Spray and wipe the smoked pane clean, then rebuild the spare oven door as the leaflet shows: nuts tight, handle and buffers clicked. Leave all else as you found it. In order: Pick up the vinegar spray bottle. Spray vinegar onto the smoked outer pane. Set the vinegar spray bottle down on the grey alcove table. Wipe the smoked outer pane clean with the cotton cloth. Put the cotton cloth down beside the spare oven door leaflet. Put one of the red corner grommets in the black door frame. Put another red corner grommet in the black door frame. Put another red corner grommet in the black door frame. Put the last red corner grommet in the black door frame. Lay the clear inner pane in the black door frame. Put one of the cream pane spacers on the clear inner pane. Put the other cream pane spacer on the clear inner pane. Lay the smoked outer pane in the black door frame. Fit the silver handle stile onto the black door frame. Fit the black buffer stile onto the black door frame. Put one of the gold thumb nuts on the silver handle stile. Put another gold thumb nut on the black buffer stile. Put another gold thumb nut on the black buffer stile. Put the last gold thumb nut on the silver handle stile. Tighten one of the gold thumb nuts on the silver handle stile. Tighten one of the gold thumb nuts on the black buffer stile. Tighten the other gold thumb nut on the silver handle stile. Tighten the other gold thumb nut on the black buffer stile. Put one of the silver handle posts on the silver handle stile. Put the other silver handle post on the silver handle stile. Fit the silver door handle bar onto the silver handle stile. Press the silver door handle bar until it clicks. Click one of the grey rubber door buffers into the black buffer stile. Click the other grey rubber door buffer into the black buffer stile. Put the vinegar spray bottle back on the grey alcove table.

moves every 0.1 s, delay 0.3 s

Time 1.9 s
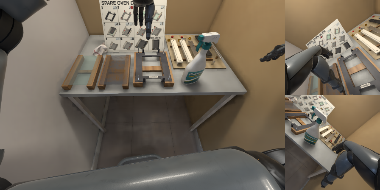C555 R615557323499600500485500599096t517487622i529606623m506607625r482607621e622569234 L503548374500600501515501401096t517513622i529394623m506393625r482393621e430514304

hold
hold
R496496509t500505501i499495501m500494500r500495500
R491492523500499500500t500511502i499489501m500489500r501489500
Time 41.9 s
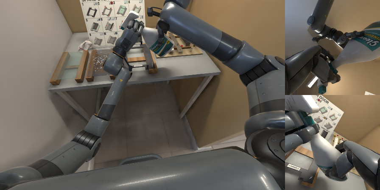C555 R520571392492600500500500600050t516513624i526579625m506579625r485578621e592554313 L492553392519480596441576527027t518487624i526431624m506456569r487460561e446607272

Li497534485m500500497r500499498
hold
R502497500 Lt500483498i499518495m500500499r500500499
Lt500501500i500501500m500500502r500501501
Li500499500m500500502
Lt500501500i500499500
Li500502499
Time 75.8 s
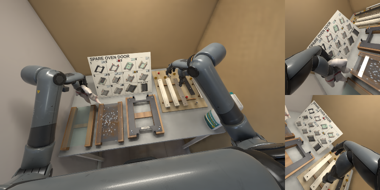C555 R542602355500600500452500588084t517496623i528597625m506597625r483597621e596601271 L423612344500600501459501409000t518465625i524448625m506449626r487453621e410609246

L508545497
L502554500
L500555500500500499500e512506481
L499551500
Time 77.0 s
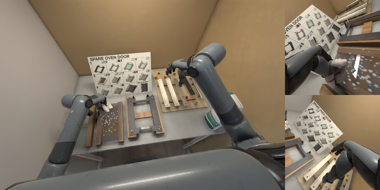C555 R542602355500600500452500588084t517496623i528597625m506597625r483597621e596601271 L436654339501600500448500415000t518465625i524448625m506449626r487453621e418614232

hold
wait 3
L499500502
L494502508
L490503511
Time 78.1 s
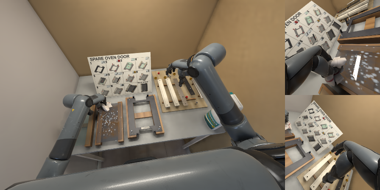C555 R542602355500600500452500588084t517496623i528597625m506597625r483597621e596601270 L433656341501600500448500415000t518465625i524448625m506449626r487453621e417613233

L505502461
L506502461
L506503461
L505503461
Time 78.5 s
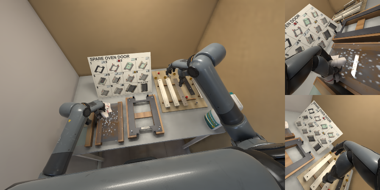C555 R542602355500600500452500588084t517496623i528597625m506597625r483597621e596601271 L434657327500600501448501415000t518465625i524448625m506449626r487453621e418613219

L506503461
L506503460
L505503460
L507504462
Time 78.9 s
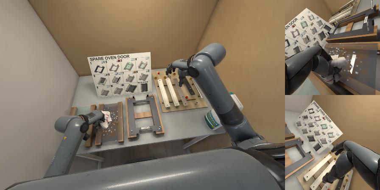C555 R542602355500600500452500588084t517496623i528597625m506597625r483597621e596601271 L437657310500600501448501414000t518465625i524448625m506449626r487453621e421608202

L512504469
L516503479
L517504497
L515504515
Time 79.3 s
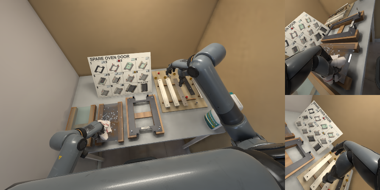C555 R542602355500600500452500588084t517496623i528597625m506597625r483597621e596601271 L440658295500600501448501415000t518465625i524448625m506450626r487453621e424601187

L507504529
L499504536499500500500
L495503539
L494503539
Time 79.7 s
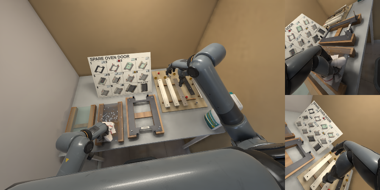C555 R542602355500600500452500588084t517496623i528597625m506597625r483597621e596601271 L445658300500600501448501415000t518465625i524448625m506450626r487453621e426605192

L494503539
L494503538
L493503539
L494503539
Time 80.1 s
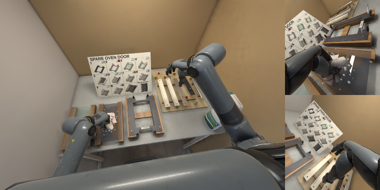C555 R542602355500600500452500588084t517496623i528597625m506597625r483597621e596601271 L444658316500600500448500415000t518465625i524448625m506450626r487453621e423612209

L494504539
L495503539
L497503537
L501503532
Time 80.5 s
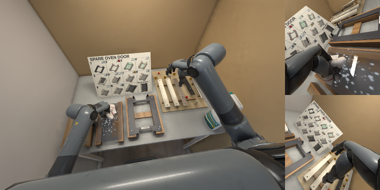C555 R542602355500600500452500588084t517496623i528597625m506597625r483597621e596601271 L441658333500600500448500415000t518465625i524448625m506450626r487453621e420614225

L512503519
L521504503
L519504483
L512504468
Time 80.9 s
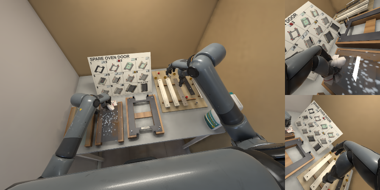C555 R542602355500600500452500588084t517496623i528597625m506597625r483597621e596601271 L442658345500600500448500415000t518465625i524448625m506450626r487453621e420614238

L507504461
L505504460
L505504460
L506505460
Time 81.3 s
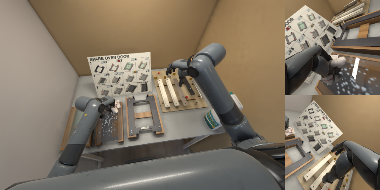C555 R542602355500600500452500588084t517496623i528597625m506597625r483597621e596601271 L448658335500600501448501414000t518465625i524448625m506450626r487453621e422615228

L506505460
L505504460
L505505460
L505505460
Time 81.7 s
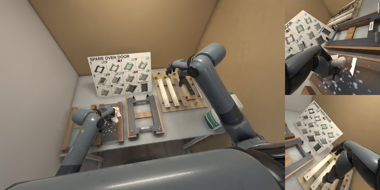C555 R542602355500600500452500588084t517496623i528597625m506597625r483597621e596601271 L451658318500600501448501414000t518465625i524448625m506450626r487453621e424613211

L505505459
L508504462
L516504474
L521505489
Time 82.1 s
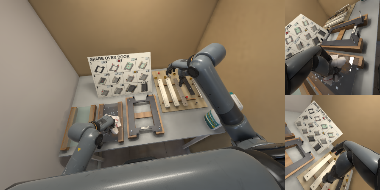C555 R542602355500600500452500588084t517496623i528597625m506597625r483597621e596601271 L453658302500600501448501414000t518465625i524448625m506450626r487453621e425606194

L516504508
L508504524
L501504534
L496504538
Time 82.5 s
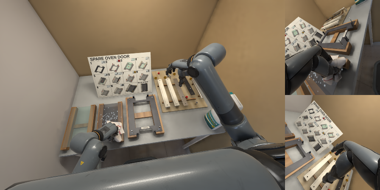C555 R542602355500600500452500588084t517496623i528597625m506597625r483597621e596601271 L460658297500600501448501414000t518465625i524448625m506450626r487453621e429605191

L494504539
L494504539
L494503539
L494503539
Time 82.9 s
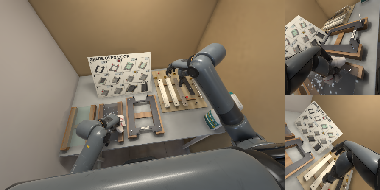C555 R542602355500600500452500588084t517496623i528597625m506597625r483597621e596601271 L459658312500600500448500415000t518465625i524448625m506450626r487453621e428612206

L494503539
L494503538
L493503539
L494503538
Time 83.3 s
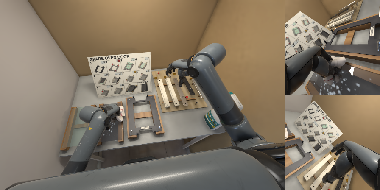C555 R542602355500600500452500588084t517496623i528597625m506597625r483597621e596601271 L457658329500600500448500415000t518465625i524448625m506450626r487453621e426616223

L495503533
L496503526
L497503515
hold
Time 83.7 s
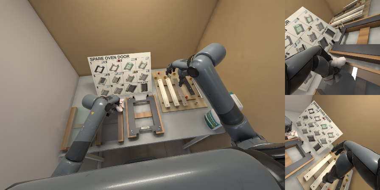C555 R542602355500600500452500588084t517496623i528597625m506597625r483597621e596601271 L455658345500600500448500415000t518465625i524448625m506450626r487453621e425616238

hold
hold
hold
hold
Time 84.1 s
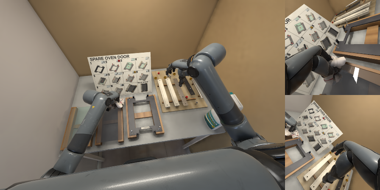C555 R542602355500600500452500588084t517496623i528597625m506597625r483597621e596601271 L454658349500600500448500415000t518465625i524448625m506450626r487453621e425615242

hold
L500494499
L500482499
L500466500
L499455501
L494452503500497500500
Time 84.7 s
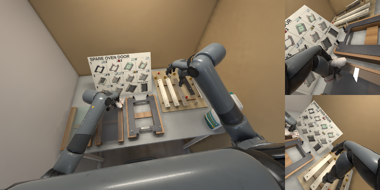C555 R542602355500600500452500588084t517496623i528597625m506597625r483597621e596601271 L454654348500600500448500415000t518465625i524448625m506450626r487453621e424615242

L487456506499492500500
L474465512499484500500
L463473518500478500500
L458478521500475500500e503498516
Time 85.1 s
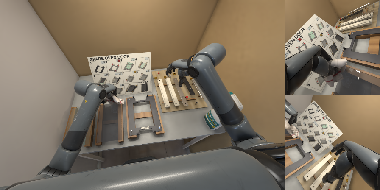C555 R542602355500600500452500588084t517496623i528597625m506597625r483597621e596601271 L451634350500600500453500412000t518465625i524448625m506450626r487453621e422614246

L456479521500473500500e504496519
L455478521500473500500
L456479521500473501500
L456480520500473501500
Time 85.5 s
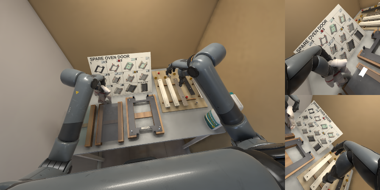C555 R542602355500600500452500588084t517496623i528597625m506597625r483597621e596601271 L433623358501600500488500401000t517466625i524448625m506449626r487453621e423612253

L459480519500475501500t506458479
L468484515500480501500
L478489511500486501500m500515492
L489495506501493501500
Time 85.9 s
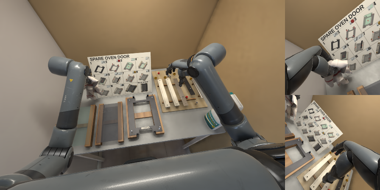C555 R542602355500600500452500588084t517496623i528597625m506597625r483597621e596601271 L414615366502600500528499404000t516465625i524448625m506449626r487453621e422608264

L496498501
hold
hold
hold
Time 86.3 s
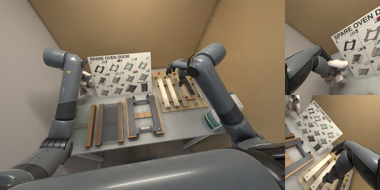C555 R542602355500600500452500588084t517496623i528597625m506597625r483597621e596601271 L408612369501600500540500408000t515465625i524448625m506449626r487453621e421606268

hold
hold
hold
hold
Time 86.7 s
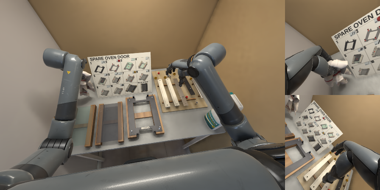C555 R542602355500600500452500588084t517496623i528597625m506597625r483597621e596601271 L408612369501600501540500408000t515465625i524448625m506449626r487453621e421606268

hold
hold
hold
hold
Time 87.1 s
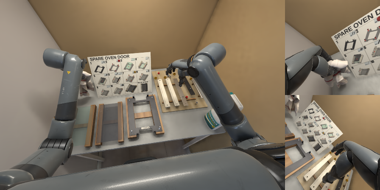C555 R542602355500600500452500588084t517496623i528597625m506597625r483597621e596601271 L408612369501600501540500408000t515465625i524448625m506449626r487453621e421606268

hold
hold
hold
hold
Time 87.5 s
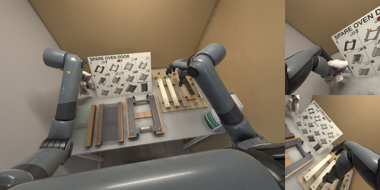C555 R542602355500600500452500588084t517496623i528597625m506597625r483597621e596601271 L408612369501600501540500408000t515465625i524448625m506449626r487453621e421606268

hold
hold
hold
hold
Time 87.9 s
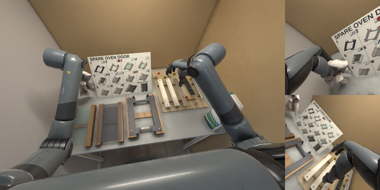C555 R542602355500600500452500588084t517496623i528597625m506597625r483597621e596601271 L408612369501600501540500408000t515465625i524448625m506449626r487453621e421606268

hold
L500511501
L499524501
L497538502
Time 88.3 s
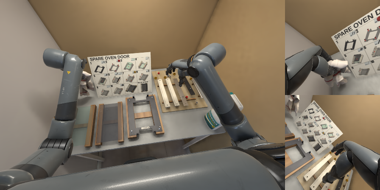C555 R542602355500600500452500588084t517496623i528597625m506597625r483597621e596601271 L408612369501600501540500408000t515465625i524448625m506449626r487453621e421606268

L496548503
L496552503
L496552502500500500500
L497548502
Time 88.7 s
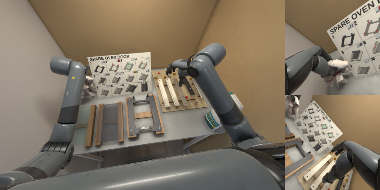C555 R542602355500600500452500588084t517496623i528597625m506597625r483597621e596601271 L407627370501600500540500408000t515465625i524448625m506449626r487453621e422608263

L497543502
L497534501
L498526501
L499521501
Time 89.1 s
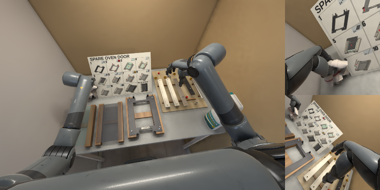C555 R542602355500600500452500588084t517496623i528597625m506597625r483597621e596601271 L406648372501600500540499408000t515465625i524448625m506449626r487453621e424610261

L499518501
L499511500
hold
L500500500
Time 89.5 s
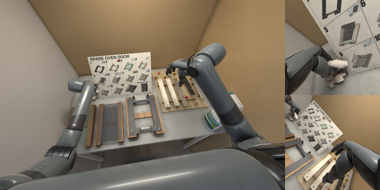C555 R542602355500600500452500588084t517496623i528597625m506597625r483597621e596601271 L405658372501600500540500408000t515465625i524448625m506449626r487453621e425610261

hold
L500500500t507459480m500515492r500499500
Lt504472488i499511495m500505496r499492501
Lt502498497i501490500m500484500r498480502
Lt501519500i502474500m500476499r497469501
Lt501525500i502475499m500473499r498479499
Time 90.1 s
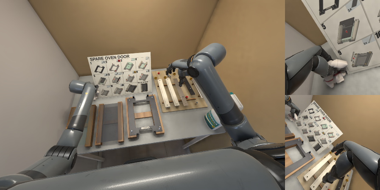C555 R542602355500600500452500588084t517496623i528597625m506597625r483597621e596601271 L405659372501600500540500408000t515465625i524449625m506448626r487452621e425610261

Lt500524500i502479498m500483498
Lt500510499i501492499m500493499r499495499
Lt500502500
Lt500499500m500501500
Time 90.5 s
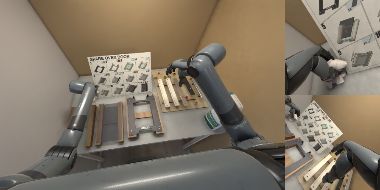C555 R542602355500600500452500588084t517496623i528597625m506597625r483597621e596601271 L405659372501600500540500408042t517482624i526425625m506423625r485424622e425610261

hold
hold
hold
hold
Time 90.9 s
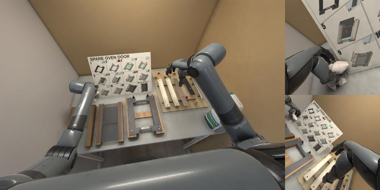C555 R542602355500600500452500588084t517496623i528597625m506597625r483597621e596601271 L405659372501600500540500408051t517487623i527420624m506420624r484420621e425610261

hold
L500498499
L500488497
L501476494
L502460490500501500500
L504447485500504500500
L507442478500510500500
L511443472499516500500e483499486
